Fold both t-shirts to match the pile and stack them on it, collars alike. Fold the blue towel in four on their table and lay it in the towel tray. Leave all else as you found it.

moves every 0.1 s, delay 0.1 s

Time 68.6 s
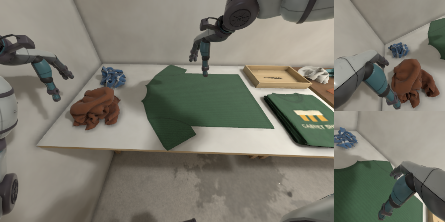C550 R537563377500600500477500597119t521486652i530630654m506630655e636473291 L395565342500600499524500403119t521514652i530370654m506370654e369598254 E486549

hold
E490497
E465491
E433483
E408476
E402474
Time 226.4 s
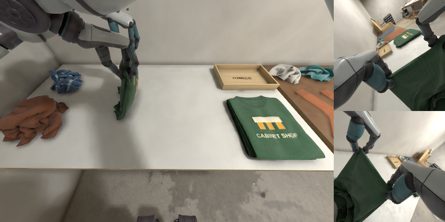C552 R463553342513599502581488558004t522539654i530564655m503562655e542471315 L455553391513599502401513494004t521461653i529437655m509436656e367532302 E500552

R505469502501493496500e506481489 L491470500501493496500
R506469502501492496500e507480488 L491470500501492496500
R507471502501491495500 L493470500501491496500
R508473503501491495500 L495472500501491495500e490491490
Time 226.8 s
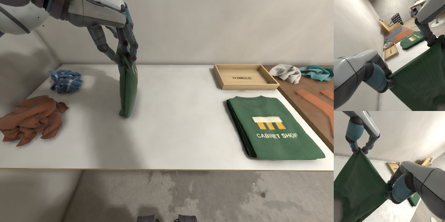C552 R465541343518598505573483566004t523539654i530564655m503562655e545463311 L452541391517598505403518484004t521461653i529437655m509436656e363529298 E500552

R510476504501491496500 L497477500501491496500e491491491
R511479505502490497500 L499480501502490496500e491492491
R514482505502489497500 L501482501502490497500
R516482506502489497500 L500483500502490497500
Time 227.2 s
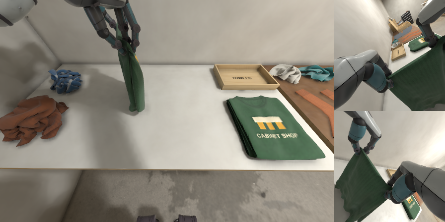C552 R469534345521597509564479574004t523539654i529564655m503562655e549459308 L451533391521597509407523473004t521461653i529437655m509436656e360527295 E500552

R518483508502490497500i499473487 L501484500502490497500
R519485509501490498500e529499498 L501485500502490497500
R519486509501490498500e530501498 L501487501501490497500
R520488510502490497500 L501490501501490497500
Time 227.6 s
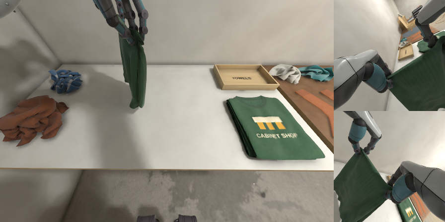C552 R477527349523596515550475583004t524539654i529565655m503562655e562457306 L452527392523596515413527458004t520461653i529437655m509435656e356524291 E500552

R519490510502490497500 L502492501502490497500
R519492510502489498500 L501492500502490497500
R519493511502489498500 L502493500502490498500
R519494512502489499500 L504495500502489499500
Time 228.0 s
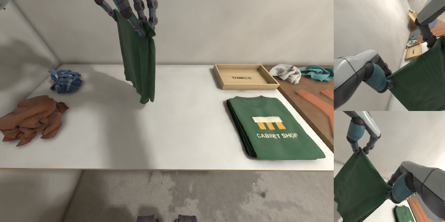C552 R484524353524595520538472588004t524540654i529565656m503562655e571457305 L452524392524595519420531448004t520461653i529437655m509435656e355523289 E500552

R519495512501490499500i499472487 L506496501502489499500
R520495513501490499500 L506496501501490499500e496491494
R520495514502489499500e535512497 L506496501501490499500
R520495514502489499500e538523502 L507495500502490499500
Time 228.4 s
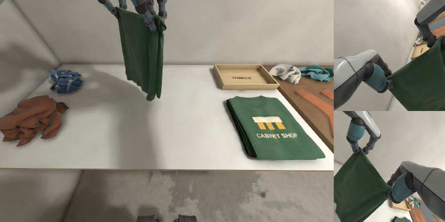C552 R492522360522594526523469592004t525540654i530565656m503562655e587460303 L455522393522594525430533436004t519460653i529437655m509435656e353519286 E500552

R520497515501489499500e539530505 L508498500502490499500
R521498516501490499500e536525501 L508497501502490498500
R520497517502490499500e535524499 L508498501501490498500
R519497516502489499500e535529500 L508499501501489499500
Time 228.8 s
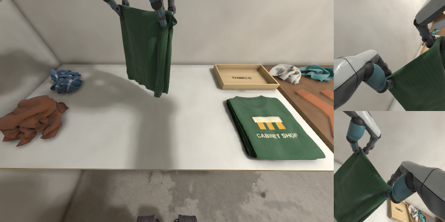C552 R500521366520593530509468594004t525540654i530565656m503562655e601470303 L458521393520593530441536427004t519460653i529438655m509435657e353517286 E500552

R519498516502489500500 L510499500502489500500
R520500517502489500500 L510499501502490500500
R519500517502489500500 L510500501502490499500
R518499517501489500500 L509500501501490499500
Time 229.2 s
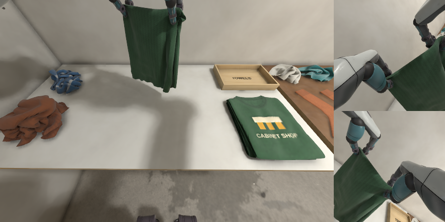C552 R507521373516592535494466594003t526540654i530565656m503561655e613480301 L462520394516592535453538420004t518460653i529438655m510435657e354515288 E500552

R517499517501490500500 L510500500501490500500
R518499518502490500500 L511500501501489500500
R518500519502489500500e525514487 L512500501502489500500
R518499519502489500500 L512500501502490500500
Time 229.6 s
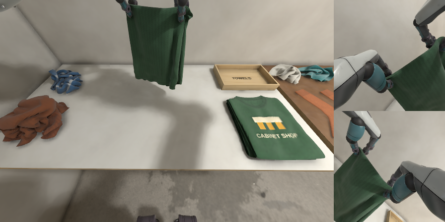C552 R514521380511592538480465591003t526540654i530565656m503561655e623485297 L466521395511592538466539415004t518460653i529438655m510434657e358514292 E500552

R517498518501490500500 L511500501501490501500
R515498517501490501500 L511499501501491500500e513490511
R514499516501491501500 L511500501501492500500e513492511
R513500515502492500500 L509500501501492500500e511495510
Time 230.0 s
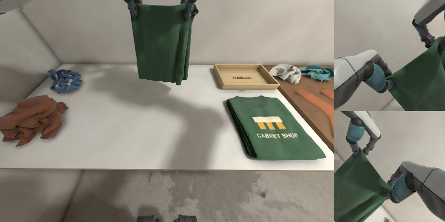C552 R519520387506592540469464588003t527540654i530565656m503561655e629489294 L470520395507591540476541412004t517460653i529438655m510434657e362511295 E500552

R511499513502493500500 L509499501501493500500
R510499512501494500500 L507499501501494500500
R509500511501495500500 L507501501500495500500
R507499509501496500500 L505500501501496500500
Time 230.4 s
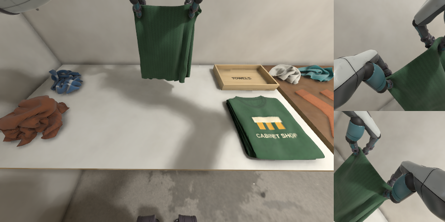C552 R523521393503591542461463584003t527540654i530565656m503561655e633494292 L474521396503591542485541410004t517460653i529438655m510434657e367510300 E500552

R504499505501497501500
L501500499500499501500
hold
hold
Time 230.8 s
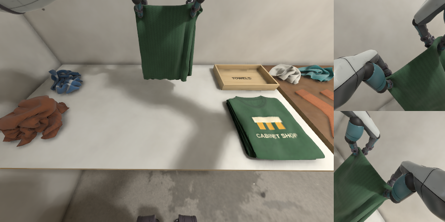C552 R524521394501591542459462583003t527540654i530565656m503561655e634495291 L475521396501591542487542410004t517460653i529438655m510434657e369510301 E500552

R502500502500499500500 L501500501500499500500
R503500504500498500500 L502500501500498500500
R503500504
R502500502500499500500 L501500500501499500500
